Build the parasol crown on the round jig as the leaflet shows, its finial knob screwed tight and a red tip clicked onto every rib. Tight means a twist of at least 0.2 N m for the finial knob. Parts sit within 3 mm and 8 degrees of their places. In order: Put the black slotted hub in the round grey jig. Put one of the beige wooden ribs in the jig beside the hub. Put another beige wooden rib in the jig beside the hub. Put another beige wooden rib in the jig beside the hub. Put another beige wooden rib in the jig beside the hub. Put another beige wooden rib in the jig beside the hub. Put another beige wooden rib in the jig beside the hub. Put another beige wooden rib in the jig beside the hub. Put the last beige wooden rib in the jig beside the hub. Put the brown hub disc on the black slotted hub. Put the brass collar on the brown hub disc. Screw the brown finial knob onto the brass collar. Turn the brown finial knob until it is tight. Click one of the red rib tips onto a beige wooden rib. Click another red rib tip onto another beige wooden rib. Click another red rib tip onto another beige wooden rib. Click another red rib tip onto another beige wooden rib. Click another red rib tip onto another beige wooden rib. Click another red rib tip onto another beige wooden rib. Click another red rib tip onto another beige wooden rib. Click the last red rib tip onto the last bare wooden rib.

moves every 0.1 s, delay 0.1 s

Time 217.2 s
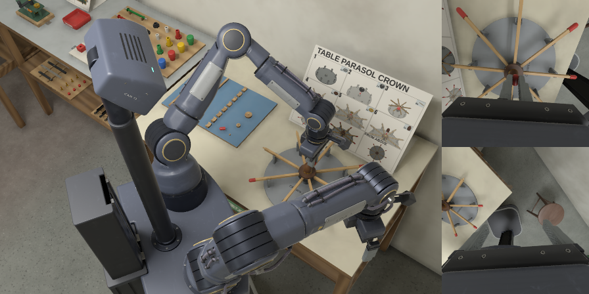C553 R560759379500600500520500402110e494680340 L553806462499600500438499422012e497714500

L551503462e540527464
L549509463e539531461
L547518465e537536458
L538531472e530539464
L526537482
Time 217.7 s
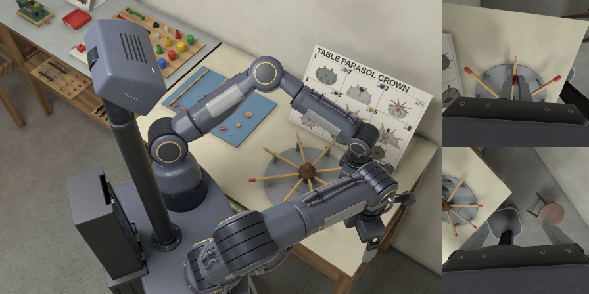C553 R560759379500600500520500402110e494680340 L578812442499600500438499422012e516731479

L514535491
L505527497
L500516501
hold
hold
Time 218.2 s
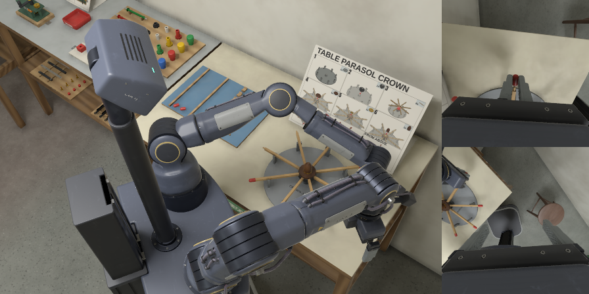C553 R560759379500600500520500402110e494680340 L583826438500600500438500422012e519739474

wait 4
L498499501
hold
hold
hold
L498499500500501500500
L497499500
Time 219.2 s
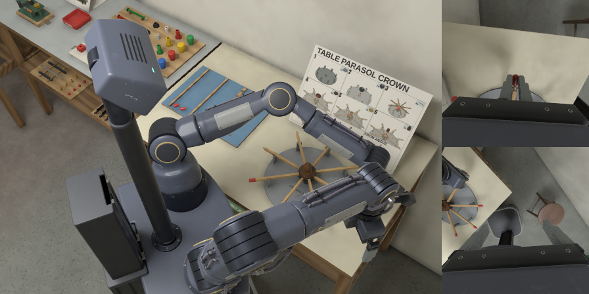C553 R560759379500600500520500402110e494680340 L583826438500600500438500422012e519739475

L496498501500501500500
L495499503
L494499504
L494499504
L494499504
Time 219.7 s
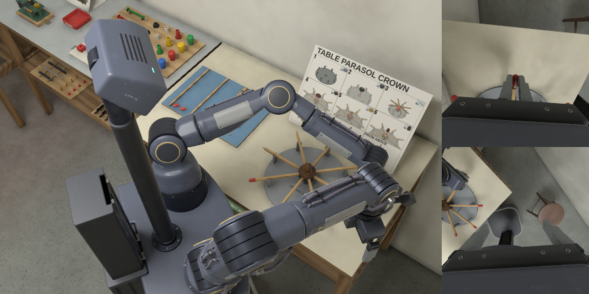C553 R560759379500600500520500402110e494680340 L581825439500600500437500422012e519738477

L493499505
L493500506
L492500506
L493500505
L494499504
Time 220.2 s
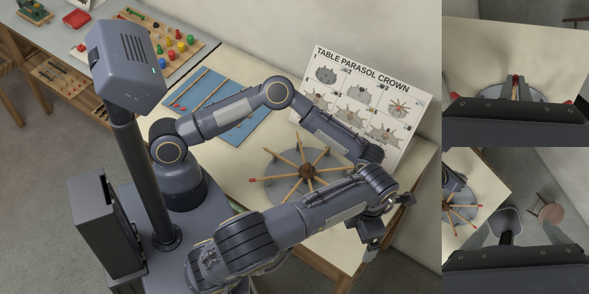C553 R560759378500600500520500402110e494680340 L580825440501600499437500423012e518736479

hold
hold
L498500501500500500500
L498500501501500501500
L498500501501500501500
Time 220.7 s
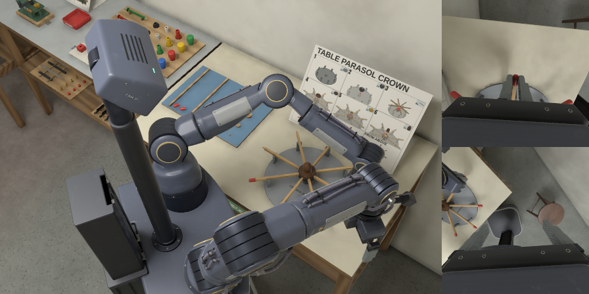C553 R559759379500600500520500402110e494680340 L580825440501600499437500422012e517736479

hold
hold
hold
L498500502501500501500
L498500501501500501514
L498500501500500501509
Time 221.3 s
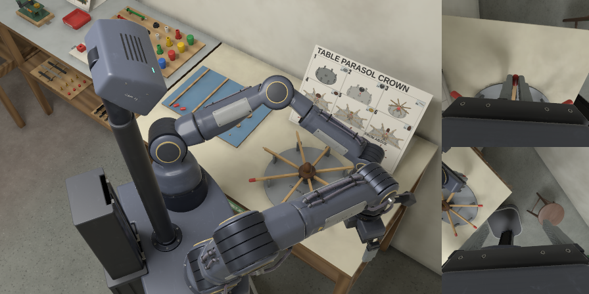C553 R560759379500600500520500402110e494680340 L580825440500600500437500423012e518736478

hold
L499500501500500500500
L499497500
L498486500
L495472503500498500500
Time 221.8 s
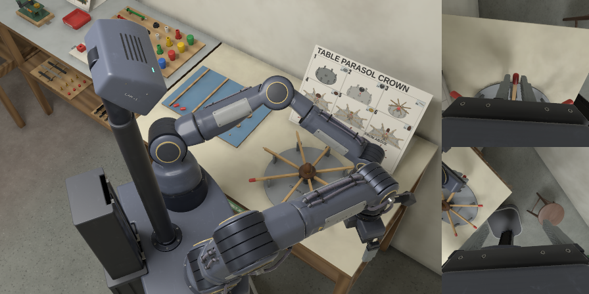C553 R560759379500600500520500402110e494680340 L579823440500600500437500423021e517735478

L484463512500489500500
L470461522500478500500
L458469533500468500500
L451482538500461500500e462462532
L448492540500456501500
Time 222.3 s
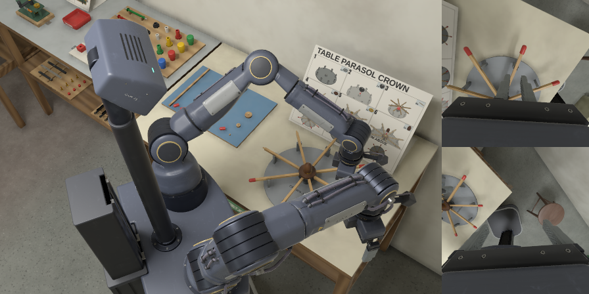C553 R559759379500600500520500402110e494680340 L565808453501600500473500404021e504716490

L447497541500451501500
L449499539500450500500
L451500538500450500500
L452500537499448500500
L454500535499448501500e465478506
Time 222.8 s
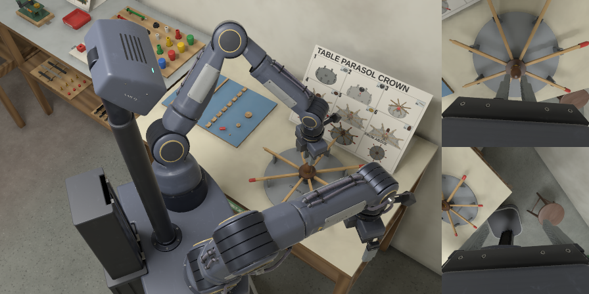C553 R559759379500600500520500402110e494680340 L540807474501600500559500419021e483699498

L455499533500449501500e467481504
L455499533500449501500
L457499533500450500500
L457499533500449500500
L455500534500448500500
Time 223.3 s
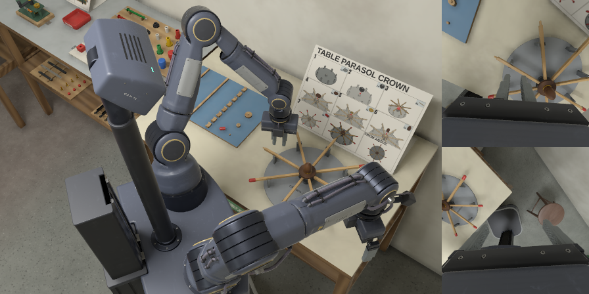C553 R559759379500600500520500402110e494680340 L518807492500600500600500498021e466690499

L455500534500449500500
L454499535500450500500
L454499535500451501500
L451501538500450501500
L449504539500451500500
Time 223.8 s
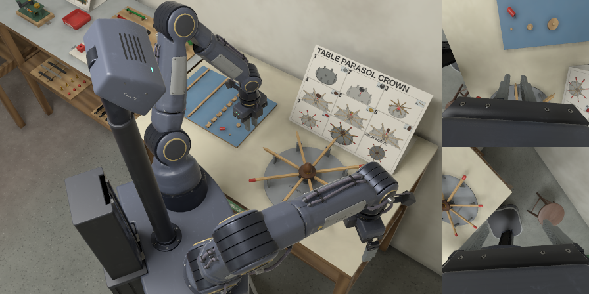C553 R559759379500600500520500402110e494680340 L495807511500600499562500579021e452685497

L450511537501455500500
L453521535501459501500e496508514
L462533529500466501500
L474540520500474500500
L486537510501485500500
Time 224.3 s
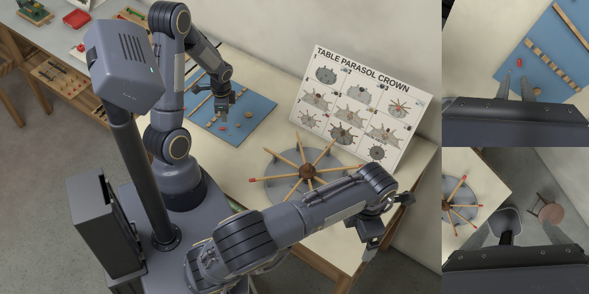C553 R559759379500600500520500402110e494680340 L474821528500600499499501600021e452690506

L494528503
L498515500
hold
hold
hold
hold
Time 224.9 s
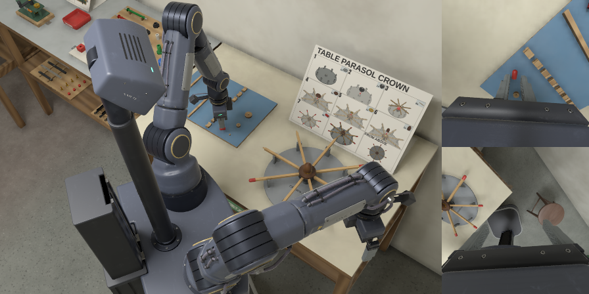C553 R559759379500600500520500402110e494680340 L473828529500600500494500600021e456695511

hold
L500500499
L501500498
hold
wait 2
L499508500500501500500
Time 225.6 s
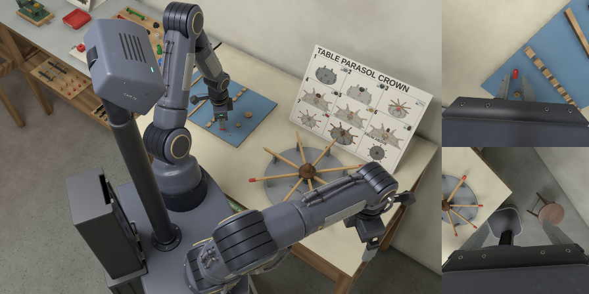C553 R559759379500600500520500402110e494680340 L473828529500600500494500600021e457695511

L498517500500502500500
L499518500
L499513499500501500500
L499507499500501500500
hold
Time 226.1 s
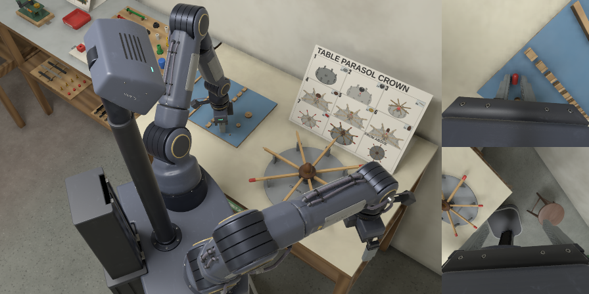C553 R560759379500600500520500402110e494680340 L473836529500600500496500600021e461701515

hold
L500499500500500500479
hold
hold
hold
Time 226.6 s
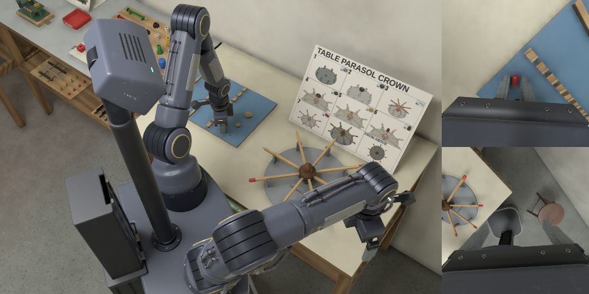C553 R559759379500600500520500402110e494680340 L473836529500600500496500600017e461701516

hold
hold
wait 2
L501486499500502499500
L505472498500505499500
L522463496500515500500
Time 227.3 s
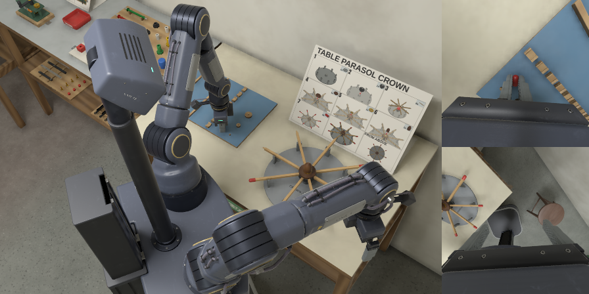C553 R560759379500600500520500402110e494680340 L474832529500600500498500600012e458697512

L540465494500526501500
L555475493500537501500e508494490
L562486492500543500500
L564494491500547500500
L565497491500549499500
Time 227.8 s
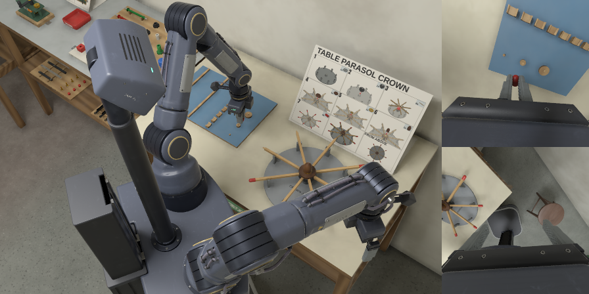C553 R560759379500600500520500402110e494680340 L498820525499600500553500585012e463695508

L565500491500547499500
L564502491500544499500
L561505491500538500500
L554509493500530500500e531528508
L538513495500519499500e525526507
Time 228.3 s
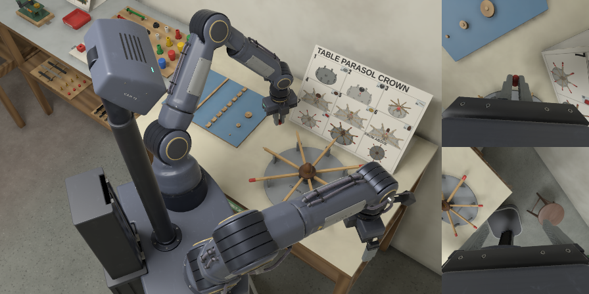C553 R560759379500600500520500402110e494680340 L531821520499600500597501523012e479707511

L522516497500509499500e518520505
L509511498500503499500
hold
hold
hold
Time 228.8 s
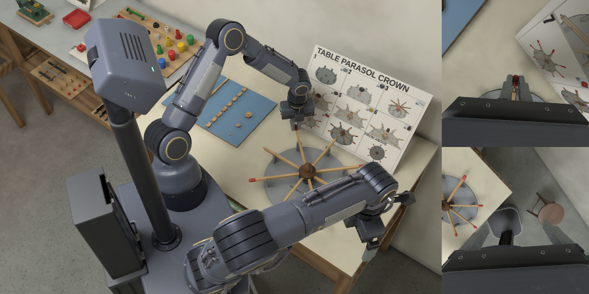C553 R559759379500600500520500402110e494680340 L539826518500600500599500510012e484712512

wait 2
L499499498
L500499497
L500499495501501500500
L500499494
L500499494
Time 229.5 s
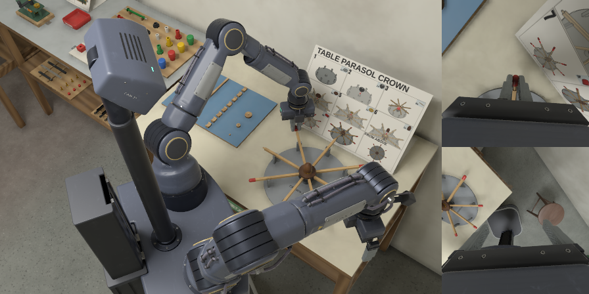C553 R560759379500600500520500402110e494680340 L540826517500600501600500510012e485711511

L500499494
L500499493
L500499493
L500499491499500500500
L501499491
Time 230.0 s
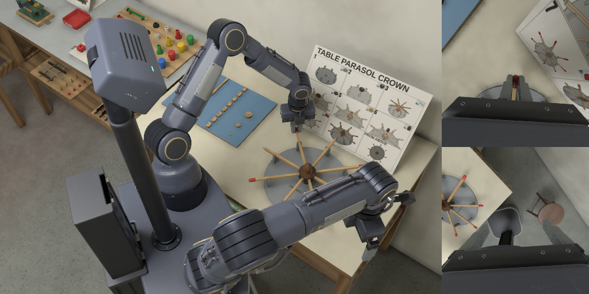C553 R559759379500600500520500402110e494680340 L540826515500600501599500510012e485711510

L501499492
hold
hold
L500499498
L500499501499500500515
L499500501499500500510
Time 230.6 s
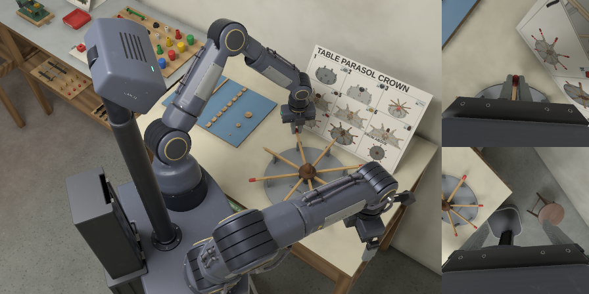C553 R559759379500600500520500402110e494680340 L540826514500600501600500510012e486711510

L499500501
hold
hold
hold
L499497500
L497487500
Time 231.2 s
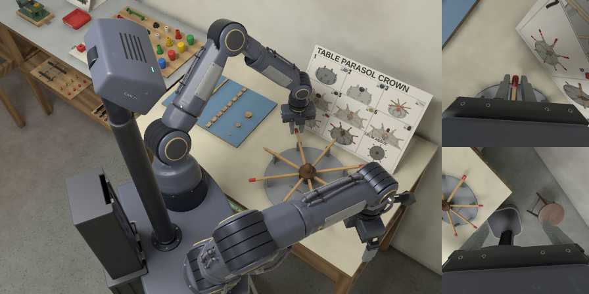C553 R560759379500600500520500402110e494680340 L540826515500600500600500510022e485711510

L492478502500499499500
L475478508500495499500
L457485515500490500500
L445491519500484501500
L442495520500479500500e464483502
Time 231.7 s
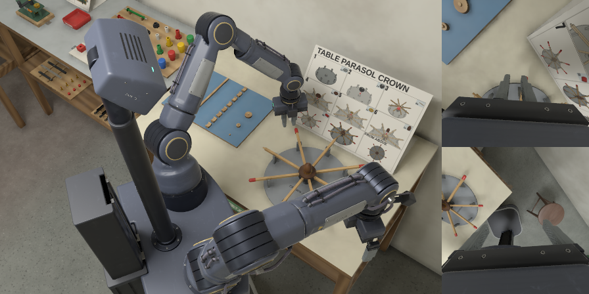C553 R559759379500600500520500402110e494680340 L528818520500600500598500520022e472701510

L441498520500476500500e465486501
L441499520500473500500e468487499
L442499520500472500500
L441499520500471500500
L441500520500469501500
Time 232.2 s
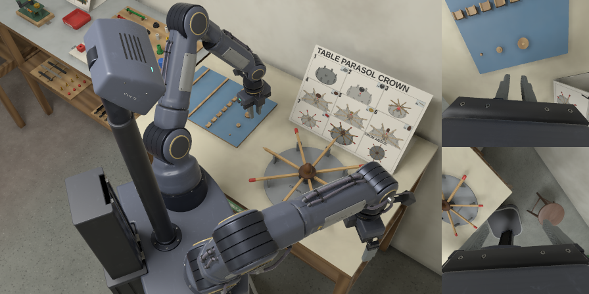C553 R559758379500600500520500402110e494680340 L498817531501600500579499562022e455694510

L442499520500469501500
L440499521500468500500
L441499520500470500500
L440500520500471500500
L442500520500472500500
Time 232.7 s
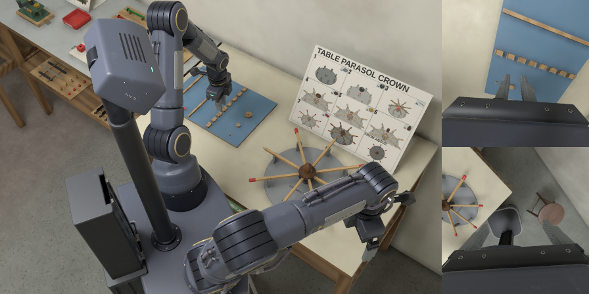C553 R559758379500600500520500402110e494680340 L468817543500600500534500594022e444692509

L441503520500474500500
L443507520500477500500
L449513518500482500500e483513514
L458519514500486500500e485516517
L472522508500492501500e490517518
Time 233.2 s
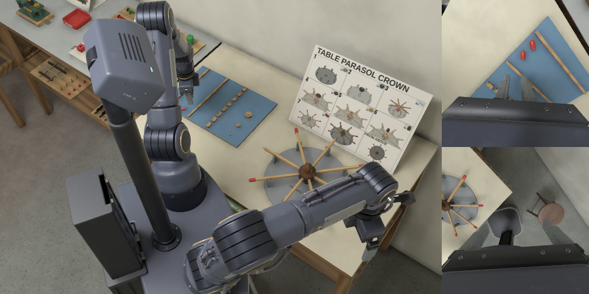C553 R559759379500600500520500402110e494680340 L440821554500600500493500600022e435697515

L487521504501497501500e496515515
L496512501e500509508
L499504499
hold
hold
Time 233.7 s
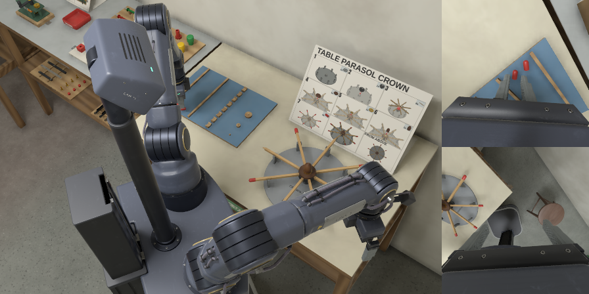C553 R559759379500600500520500402110e494680340 L434828556500600500488500599022e434701519

L499509499
L499517499
L500519499
L500514499500501499500
L500507499
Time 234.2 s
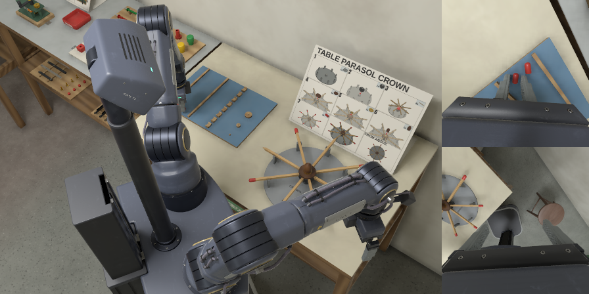C553 R559758379500600500520500402110e494680340 L435835556500600500488500599022e435706523

hold
hold
L499499499500500500479
hold
hold
hold
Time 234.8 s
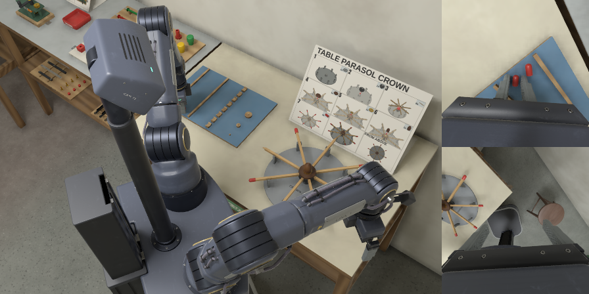C553 R559758379500600500520500402110e494680340 L435836556500600500489500599012e434706524

hold
hold
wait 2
L501486499
L504473497500501500500
L515464487500505500500
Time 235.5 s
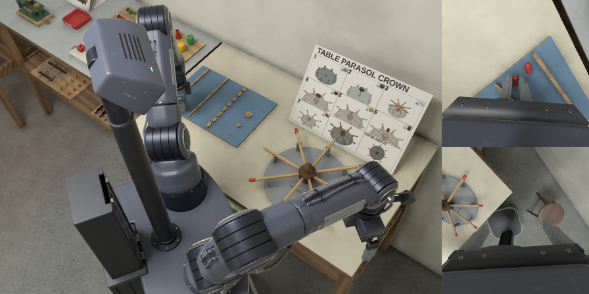C553 R559758379500600500520500402110e494680340 L435831556500600500489500599012e435702520

L529464477500509500500
L542471468500512500500
L548483463500515500500
L551493461500517500500
L552497461500518500500
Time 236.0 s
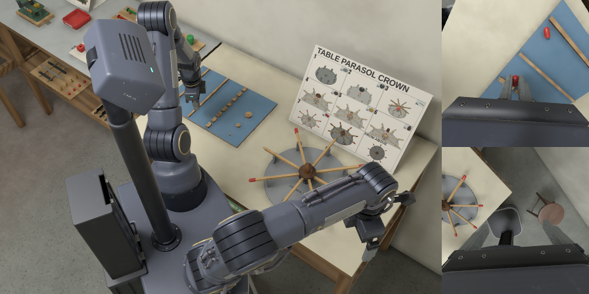C553 R559759379500600500520500402110e494680340 L456819540500600501512499599012e442690507

L552499461499519500500e519496493
L551500461499519500500e520498495
L552500461500519499500
L552499461500518499500
L552500460500517499500
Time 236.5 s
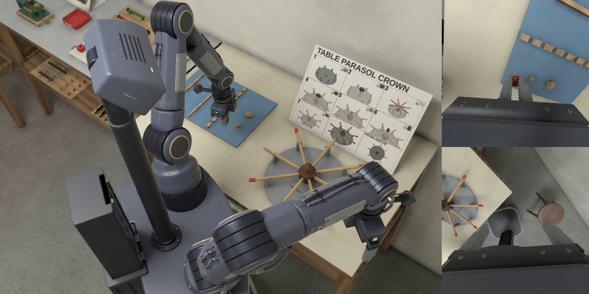C553 R559759379500600500520500402110e494680340 L482819519500600500545500590012e454689503

L551502461500516500500
L546507465500513500500
L540511470499509499500
L528515479499505499500
L516516487500503499500
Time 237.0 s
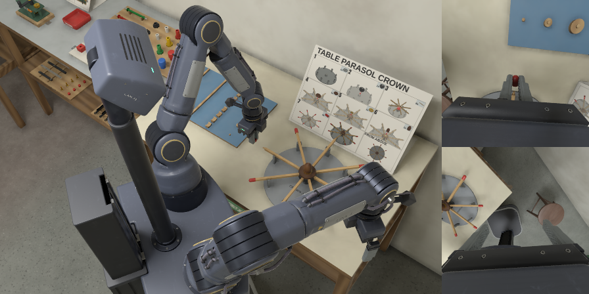C553 R560759379500600500520500402110e494680340 L504823502500600500562500579012e473693499

L506511494
hold
hold
hold
L499500500
